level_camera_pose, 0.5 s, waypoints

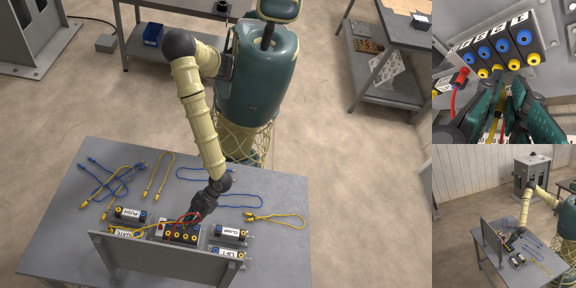R 30 1151 493, -42 85 -33, 63 0 -78, 13. Base. Camera 1299, 9 79 61, 99 -11 0
R508788373458585467563500422013 B500500500

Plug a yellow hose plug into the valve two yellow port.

R510788371456583466561500420007
